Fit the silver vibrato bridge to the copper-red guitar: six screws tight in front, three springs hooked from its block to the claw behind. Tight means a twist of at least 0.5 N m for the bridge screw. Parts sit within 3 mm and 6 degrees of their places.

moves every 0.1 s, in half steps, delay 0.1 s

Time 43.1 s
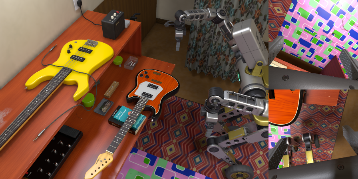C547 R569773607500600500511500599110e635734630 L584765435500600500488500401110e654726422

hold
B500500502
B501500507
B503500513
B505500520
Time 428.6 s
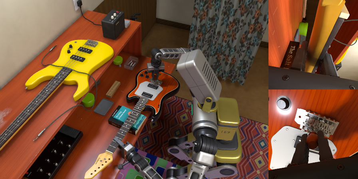C547 R530820572497600495597504522017e596788597 L467821452432501573503400505022e555824361

R500500500503382506500
R500500500503382506500
R500502500503382506500
R500504500503380506500
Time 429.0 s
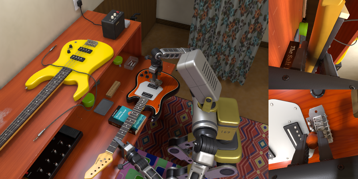C547 R530820572497600495544505590017e596788597 L467821452432501573503400505022e555824361

R500506500502396504500
R499506499500480500500
R499506499498570496500
R499506499497612494500
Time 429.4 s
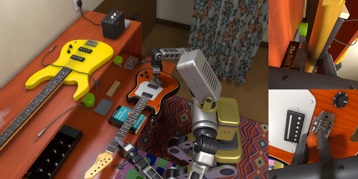C547 R530821572497600495505505600017e597788598 L467821452432501573503400505022e555824361

R499506499498622493500
R499506499498622493500
R499506499498622493500
R497506500498624493500
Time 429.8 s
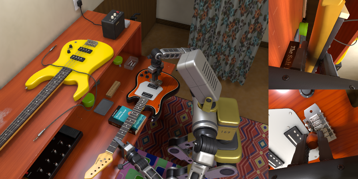C547 R530821572497600495572506569017e597787598 L467821452432501573503400505022e555824361

R497506500498624493500
R497506500498624493500
R499506501498622493500
R499504501498622493500
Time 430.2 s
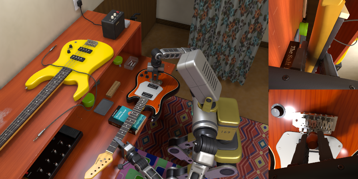C547 R530821572497600494597502477017e597787598 L467821452432502573503400505022e555824361

R499504501498624490500
R499506501498624490500
R500504500497624492500
R500504500497622492500
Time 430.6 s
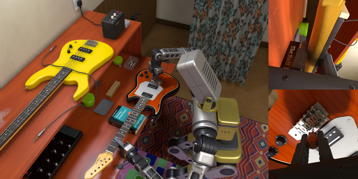C547 R530821572496600495544497410017e597787598 L467821452432502573503400505022e555824361

R500504500497622492500
R500504500497622492500
R500504500495622490500
R500504500495622490500
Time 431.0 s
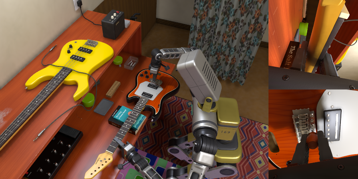C547 R530821572496600496457494410017e597787598 L467821452432502573503400505022e555824361

R500504500497622492500
R500504500495622493500
R500504500495622493500
R500504500495622493500
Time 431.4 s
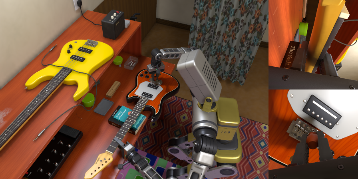C547 R530821572497600496403496476017e597787598 L467821452432502573503400505022e555824361

R500504500495616493500
R500504500497588494500
R500504500497558497500
R500504500497546497500
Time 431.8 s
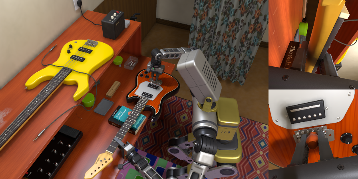C547 R530821572497600496411499545019e597787598 L467821452432502573503400505022e555824361

R500504500498540496500
R500504500498528496500
hold
R501504501500506497500
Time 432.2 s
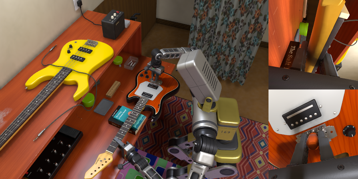C547 R530821572496600495422500562020e597786598 L467821452432502573503400505022e555824361

hold
hold
R501498501
R501492501500496497500
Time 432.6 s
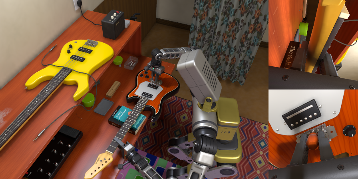C547 R530821572496600495422500563019e598786598 L467821452432502573503400505022e555824361

R499490501501454501500
R500492500502410504500
R500494500503390506500
R499494499503386506500
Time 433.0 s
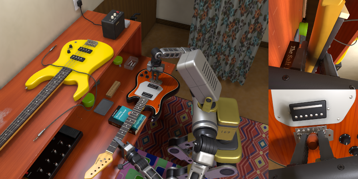C547 R530820572497600495406499534019e597787598 L467821452432501573503400505022e555824361

R497494500503386506500
R499494501503386506500e497506500
R500494500503386506500
R500494500503386506500e501492501
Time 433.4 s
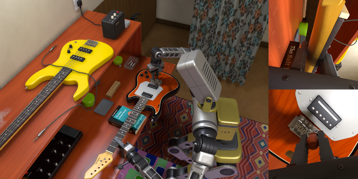C547 R530818572498600495419495442019e596788598 L467821452432501573503400505022e555824361

R500494500502386507500
R500494500502386507500
R497496500503386506500
R496496502503386506500
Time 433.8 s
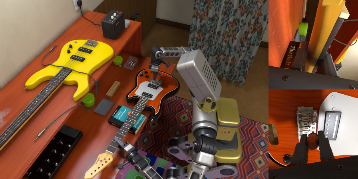C547 R530817572497600495481494402019e596787598 L467821452432501573503400505022e555825361

R496498502503386506500
R496498502503386506500
R496500502503386506500e501492501
R497500500503386506500
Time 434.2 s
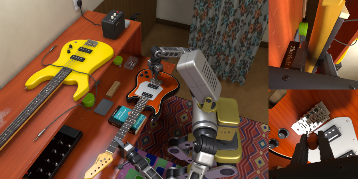C547 R530816572497600495562498422019e594788597 L467821452432501573503400505022e555825361

R497500500503386506500
R496502502503386506500
R496502502503386506500
R496500502503386506500
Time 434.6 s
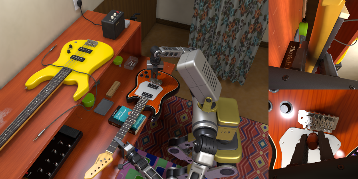C547 R529817573497600495600503507019e594787598 L467821452432501573503400505022e555824361

R496500502503386506500
R496500502503386506500
R497500503503386506500
R497500503503386506500
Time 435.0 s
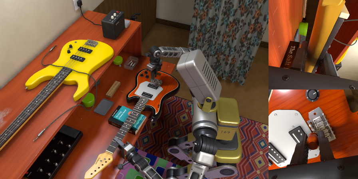C547 R528817573497600495568506573019e593788597 L467821452432501573503400505022e555824361

R499500501503386506500
R499500499503394506500
R500500500503434503500
hold
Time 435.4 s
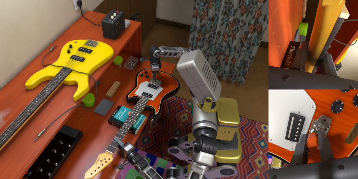C547 R528817573497600495485505599019e593788597 L467821452432501573503400505022e555824361

R500500500500496500500
hold
hold
R496504499500504500500
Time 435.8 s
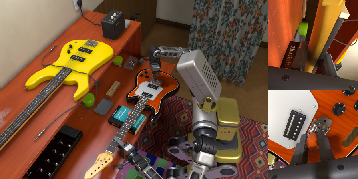C547 R528817573497600495480504598019e593788597 L467821452432501573503400505022e555824361

R494506497
R496508499
R499508499499510499500
R500508500498550496500
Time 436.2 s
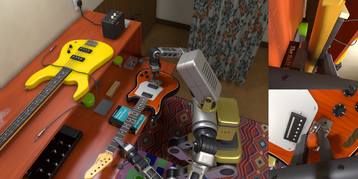C547 R527818573497600495482504598019e593789597 L467821452432501573503400505022e555824361

R500508500497596494500
R500510500497618494500
R500510500497622492500
R500510500497622492500
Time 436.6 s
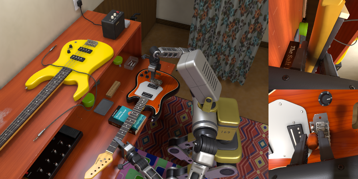C547 R527818574497600495548506587019e593789597 L467821452432501573503400505022e555824361

R501510499495624493500
R501508499497624494500
R501510499497622492500
R501510499497622492500
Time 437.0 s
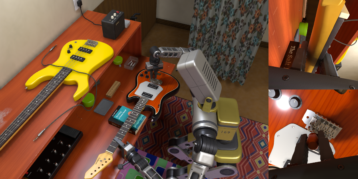C547 R528818574497600495598504517019e594788597 L467821452432501573503400505022e555824361

R501508499497624492500
R500508497498624493500
R500508497498622493500
R500508497497622494500
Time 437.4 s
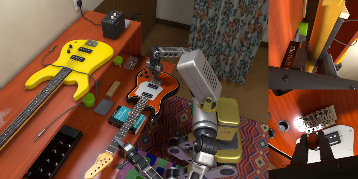C547 R528818574497600495582500442019e594788597 L467821452432502573503400505022e555824361

R500508497498624493500
R498508496497624492500
R498508496497624492500
R498508496498624493500
